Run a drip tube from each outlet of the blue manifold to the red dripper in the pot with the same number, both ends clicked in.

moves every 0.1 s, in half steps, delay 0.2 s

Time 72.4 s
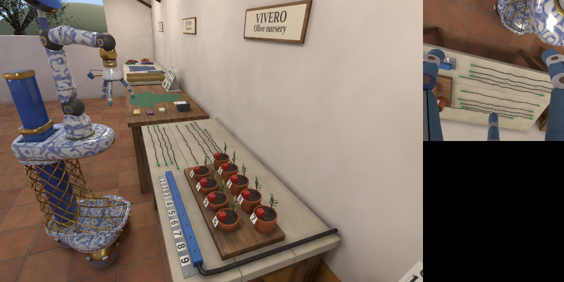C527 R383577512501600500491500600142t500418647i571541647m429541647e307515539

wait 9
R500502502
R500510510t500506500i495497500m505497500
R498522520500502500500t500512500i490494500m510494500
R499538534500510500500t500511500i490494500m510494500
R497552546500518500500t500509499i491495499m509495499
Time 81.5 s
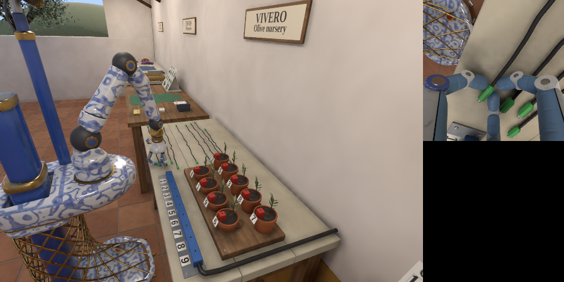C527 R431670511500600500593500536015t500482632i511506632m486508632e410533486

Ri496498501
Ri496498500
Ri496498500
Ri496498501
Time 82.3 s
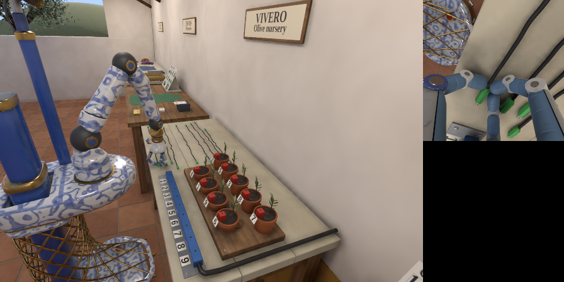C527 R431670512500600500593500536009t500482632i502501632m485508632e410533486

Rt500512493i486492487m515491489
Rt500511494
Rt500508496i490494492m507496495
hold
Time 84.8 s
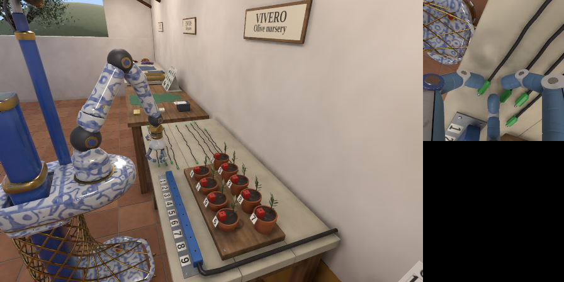C527 R430664511500600500593500536031t500476633i519511632m479512633e407529482

R500506500
R500518500
R500502500
R499464502
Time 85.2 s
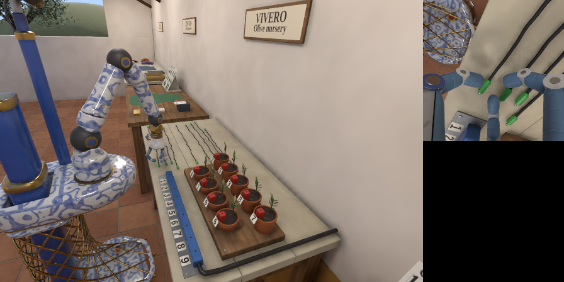C527 R430665511500600500593500536031t500476633i520512633m480511632e408531483

R500442496
R504442489
R509460482
R508480479
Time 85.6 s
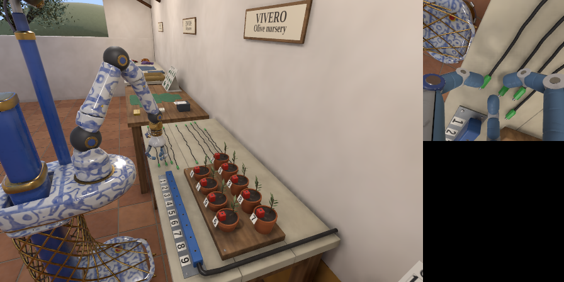C527 R431657511500600500593499536031t500476633i520512633m480511632e403525476

R506494485
R505498493
hold
R500500500
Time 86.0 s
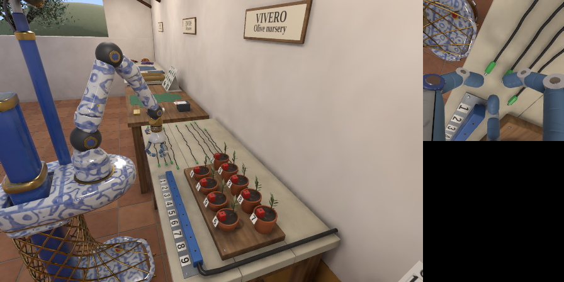C527 R432653507500600500593500536031t500476633i520512633m480511632e402524473

hold
R499510502
R500526504500502500500
R501540509500506500500
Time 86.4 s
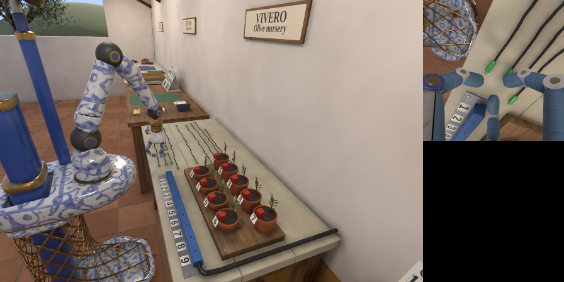C527 R432654507500600500593500536031t500476633i520512633m480511632e402524474

R501550509500508500500
R500552506500508500500
R499546504
R499538502
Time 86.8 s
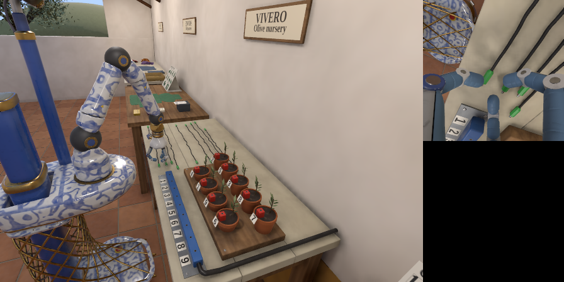C527 R432664509500600500595500531031t500476633i520512633m480511632e408530481

R500530500
R501520498
R499512497t500503501i498499501m502499501
Rt500504501i497498501m503498501
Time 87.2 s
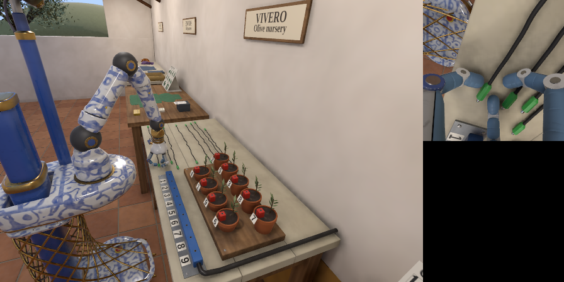C527 R432670509500600500595500530030t500477632i520512631m480511632e411533485

hold
Rt500503501i497498501m503498501
Rm503498501
Rt500502501i497498501
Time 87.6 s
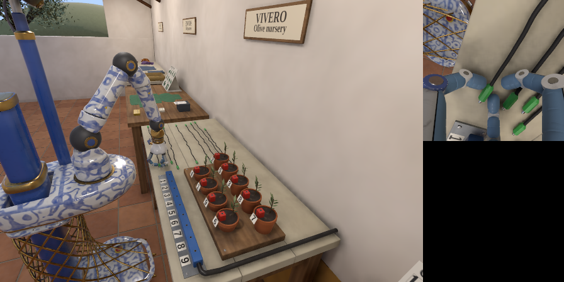C527 R432670509500600500595500530023t500481631i517510631m483510631e411533485

Rt500502502m503498502
Rt500500502i498499502
Rt500497502i498499502m498501502
Rt500497501i497498501
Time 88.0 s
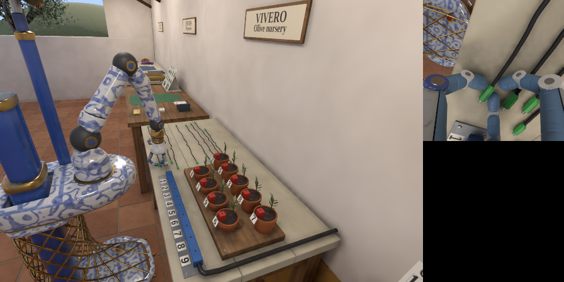C527 R432670509500600500595500530017t500483631i514508631m486508631e411533485

hold
Ri497499502
Ri498499502m498502502
Ri498499502
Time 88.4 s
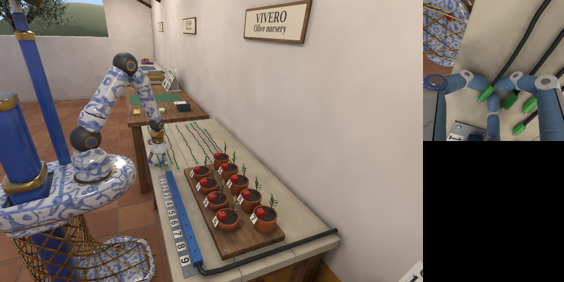C527 R432670509500600500595500530015t500482631i511506631m486508631e411533485

Ri498499502
Ri498499502
Ri498499502
Ri498499502
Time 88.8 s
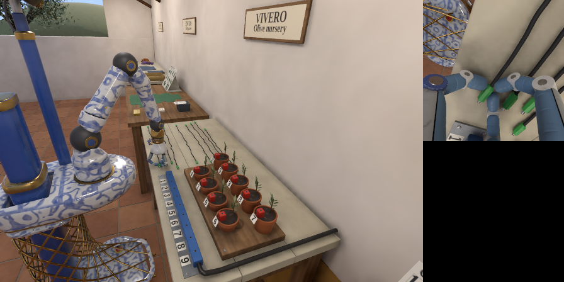C527 R432670509500600500595500530013t500482631i508505631m486508631e411533485

Ri498499502
Ri498499502
Ri498499502
Ri498499502
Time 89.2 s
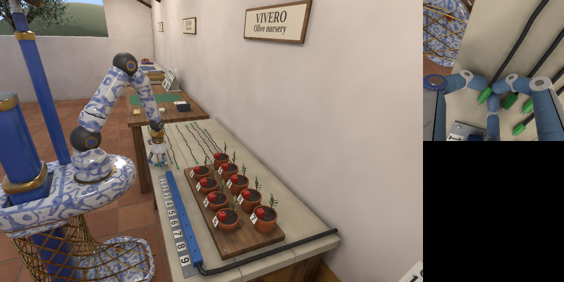C527 R432670509500600500595500530011t500482631i505503631m486508631e411533485

Ri498499502
Ri498499502
Ri498499502
Ri498498502
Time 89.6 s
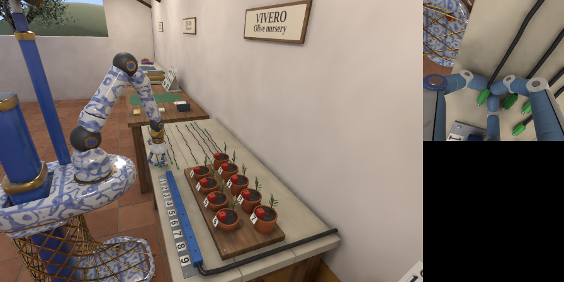C527 R432670509500600500595500530009t500482631i502502631m486508631e411533486

Rt500501501i500499500m501500500
Rt500506498i495497495m507497496
Rt500510495i490494490m512493492
Rt500511495i488493489m513493491
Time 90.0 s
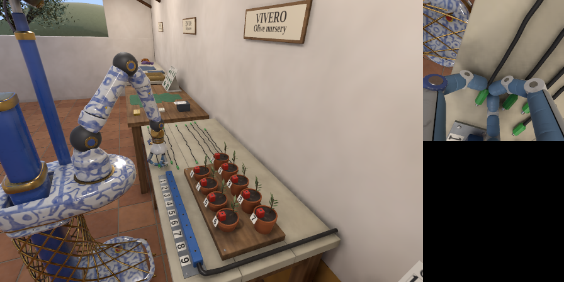C527 R432671509500600500595500530006t500483630i501501630m487507630e411534486

Rm511494493
hold
Ri488492490
hold
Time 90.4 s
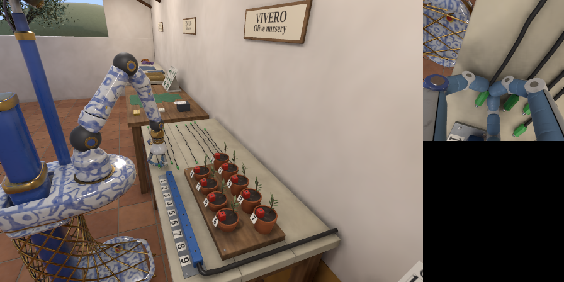C527 R432671509500600500595500530004t500485630i501501629m489506629e412534486

hold
R502492501i487492490
R503472499m511493492
R502442494t500509496i488492491m509495494
R504420489t500508497i490493493m507496496
R515420465500502500500t500509496i489493491m508495495
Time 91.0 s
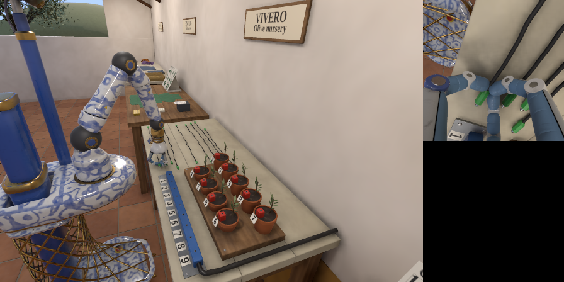C527 R432666509500600500595500530003t500485631i501501631m490506630e408529481

R528430438499506502500t500510495i487492489m510494493
R537444414499512502500t500512493i486490487m512493491
R544458397502516501500i485490486m513492490
R546464391507520503500t500512492
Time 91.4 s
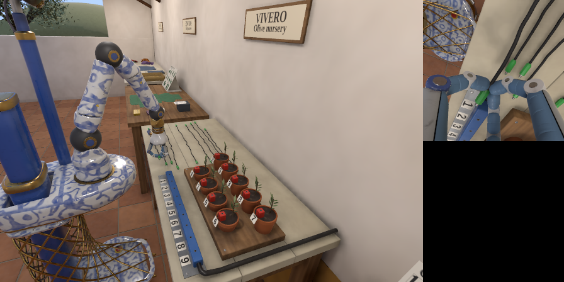C527 R437650499500600500596500527003t500485632i501502632m491506631e400521465

R546466389516522504500i484490485
R546466389525522503500
R546466389533522504500
R546466389535522503500t500511493i485490487m511493491
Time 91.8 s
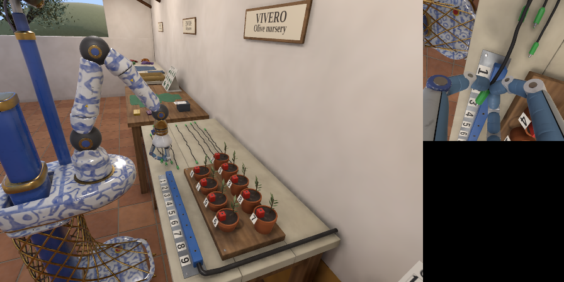C527 R447641475499599510599500512003t500486632i501502632m491506631e396518452

R546466389536522501500t500512492i484489485m513492489
R545468389537522497500
R546468389537522497500t500513492
R553470394536522495500
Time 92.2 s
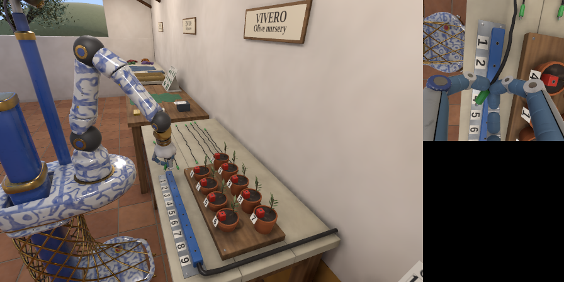C527 R457633450502593538600500494002t500485632i501502632m491506631e401519442

R563472402537522493500
R582480424537522493500
R602488451535522492500
R613498483534520489500
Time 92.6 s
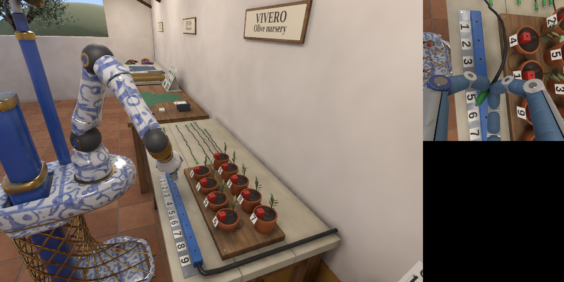C527 R470626428514578561597500477002t500486632i501502632m491506631e416527429

R617506508533518487500
R614508520528516489500
R606510525520512493500
R583520523510506495500
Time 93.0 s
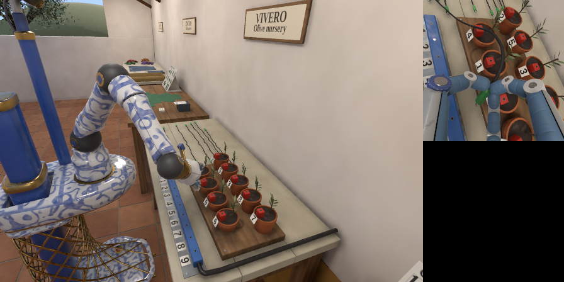C527 R495625425529558576593500464002t500486632i501502632m491506631e430541419

R559530518503504497500
R531534514
R509532510
R502518505t500511493i486490487m511493491
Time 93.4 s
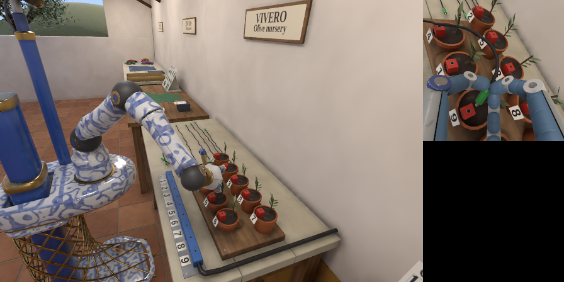C527 R511629428534552578592500460002t500486632i501502632m491506631e437550417

R501506503t500509495i488492490m509494493
hold
hold
hold
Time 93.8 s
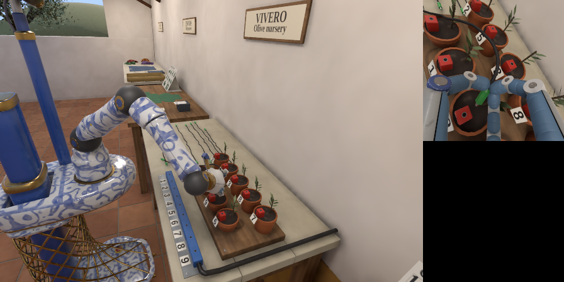C527 R512632428535552578591500460003t500486633i501502633m491506631e438551417

R489508494t500511493i486490487m511493491
R481516488t500516489i481487480m517490485
R483520487502500501500t500516488i480487479m517489484
R490522492t500516488i480487478
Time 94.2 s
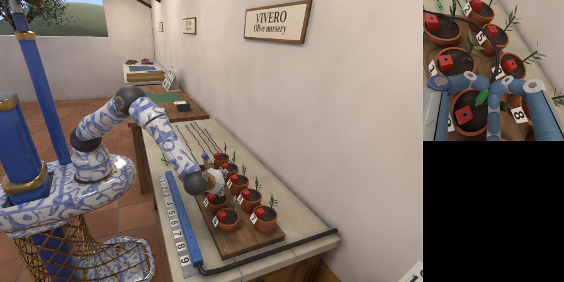C527 R511633427535552578591500460003t500486633i501502633m491506632e438551416

R495522496
R499520497m518489484e511514500
R501516496
R498512493t500517487i479487477m519489482
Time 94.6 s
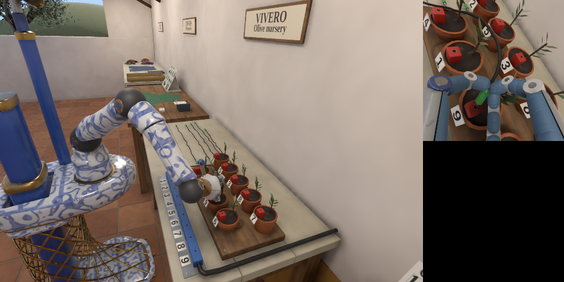C527 R509638426535551579591500460002t500486633i501502633m491506631e439554414

R494508487t500519485i477485473m521487479
R492504482t500521483i475484469m523486475
R490504477t500522482i474484468m523486474
R488508474
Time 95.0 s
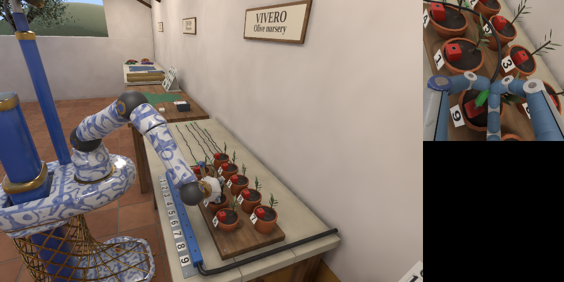C527 R509639426534551579592500460002t500486633i501502633m492506632e439554414

R487512472m523485474
R487516472t500522482
R490524475
R493532480
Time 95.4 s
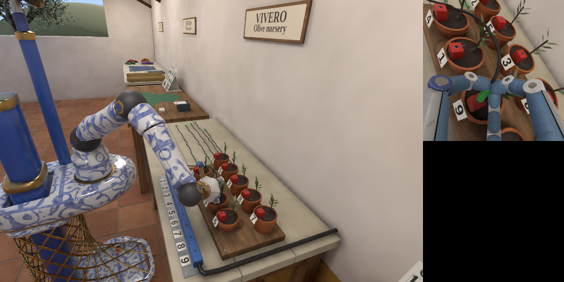C527 R507638423535551579592500460002t500487632i501502633m492506632e439554413

R492534486
R495528496
R498528499
R502528501m523485474
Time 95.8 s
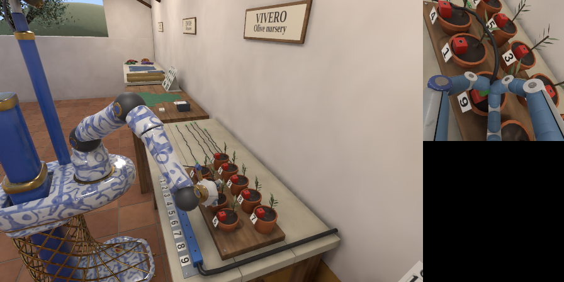C527 R506639421535551579591500460001t500487632i501502632m492506631e439555412

R501528498
R501528496
R500528494
hold
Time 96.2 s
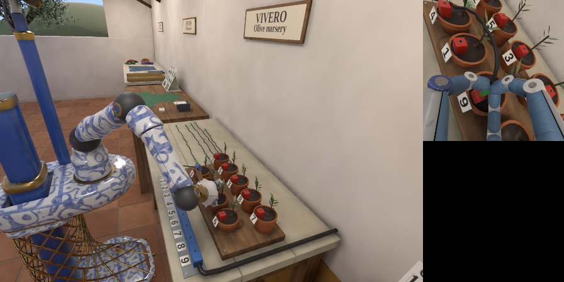C527 R506639421535551579592500460001t500487632i501502632m492506631e439555412

hold
hold
hold
R501508496
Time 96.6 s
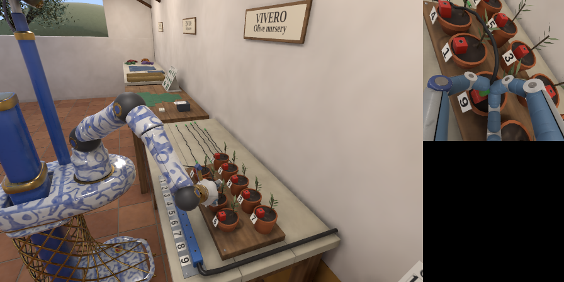C527 R506639421535551579592500460001t500487632i501502632m493506631e439555412

R501492496
R501490496
R499496497i475486471
Rt500522481i475485469
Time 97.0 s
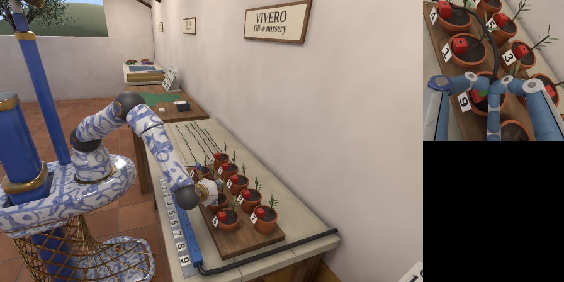C527 R506638420534552579591501460000t500488633i501500631m492504631e438554412

Rt500520483i477486473m522488477
Rt500522481i475485469m525486474
hold
R500498500
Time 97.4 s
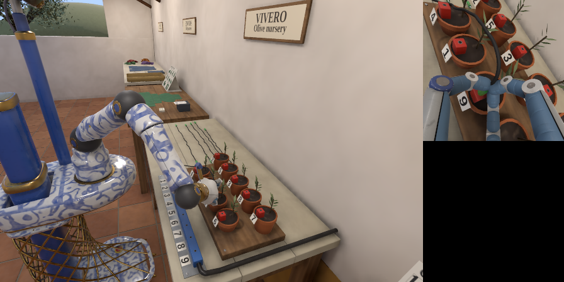C527 R506637420535551579591500460000t500488633i500500632m491504631e438553412

hold
Rm526487473
R498498499
hold
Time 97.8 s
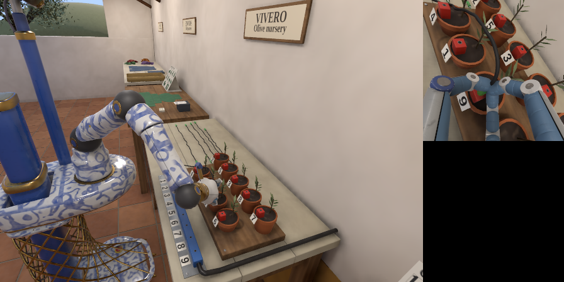C527 R507637420535551578591500460000t500489633i498500632m490504632e438553412

hold
R498506499
R498512499t500521482i478486470m526487474
R499508497t500514488i486491480m519491482
R499502497t500500496i505502495m504500495
R499500497t500489501i520511501m491507501
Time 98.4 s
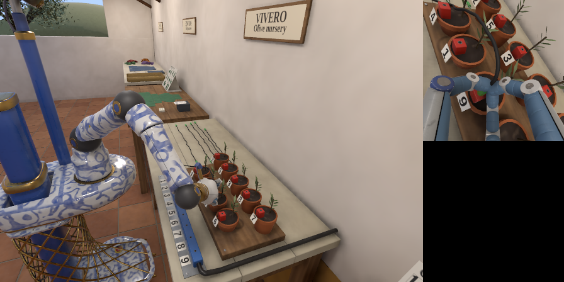C527 R506637420535551579592500460000t500489633i498500632m490504632e438554412

R498496495t500487502i523512502m490507502
R493488485t500489500i522511502m490505503
R490480477t500496499i510505501
R488466476t500500499i502501500
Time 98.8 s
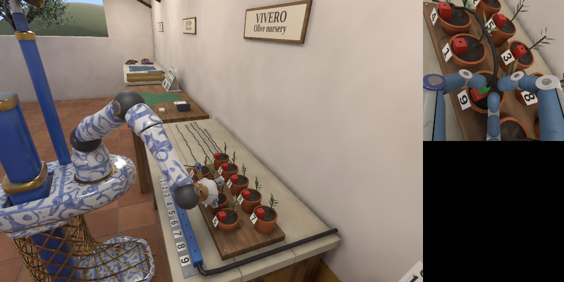C527 R506636419535551578591500460028t500476633i519511632m482511632e437553411

R486452482500498500500t500502500
R483434500499494502500
R481420523496490505500
R469432553490478509500
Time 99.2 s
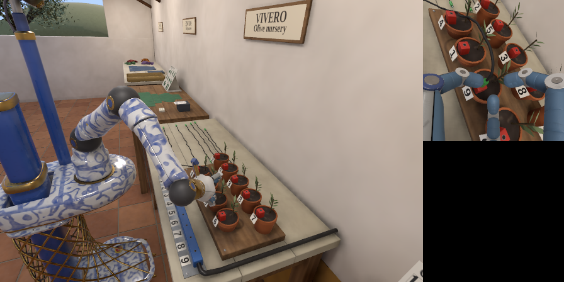C527 R502626415533552579592501461031t500477632i521512632m480511632e433548412

R454454575485466516500
R446476591478450519500
R439490603469434520500i499500501
R436496611461426517500
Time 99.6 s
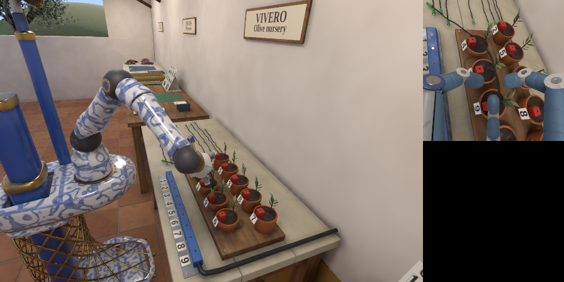C527 R492615431507564577599507485031t500477632i521512632m480511632e429538424

R436498613458424510500
R434498612459426501500
R434498612460426491500
R431496613466428483500
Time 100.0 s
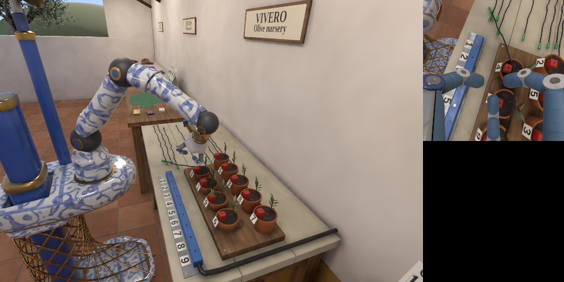C527 R477615454467583546592517535030t500477632i520512633m480511632e425531442

R430496610470430478500
R428498610476430472500
R428498610487432467500
R427498607496434464500
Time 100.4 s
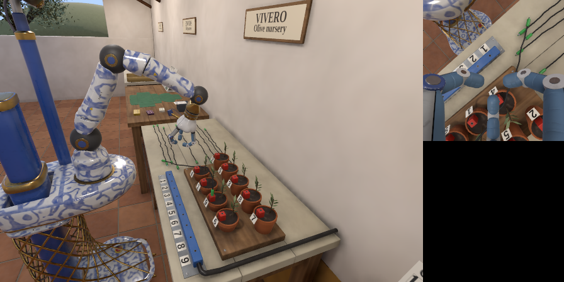C527 R462615478469595506565517574030t500477632i520512633m480511632e410523456

R428498605504434467500
R429504603508434473500
R432516600512436481500
R441544587510440491500
